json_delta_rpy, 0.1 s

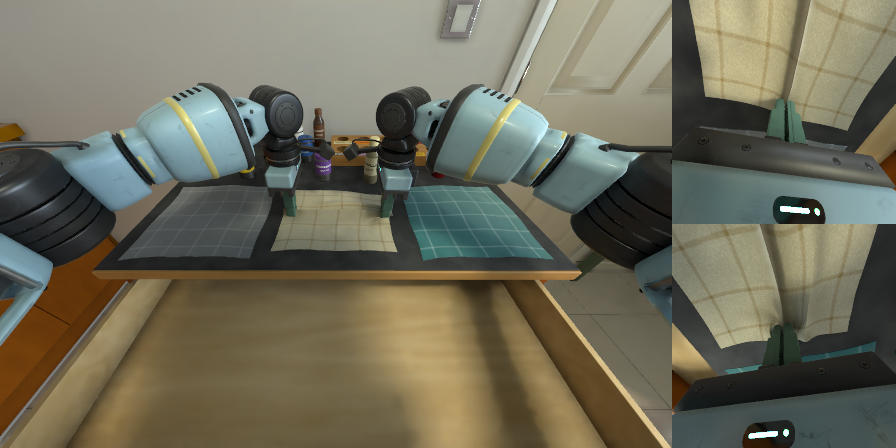R 631 -110 867, -1 0 -100, 100 -3 -1, 2. L 638 103 868, 0 1 -100, -100 3 0, 2. Base. Head 0 42. Camera 236 0 1187, 74 0 -67, 0 -100 0

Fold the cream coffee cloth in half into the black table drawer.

{"right": {"position": {"x": -0.1, "y": 0.1, "z": 7.4}, "grip": 0.00}, "left": {"position": {"x": 0.0, "y": 0.3, "z": 8.1}, "grip": 0.01}}
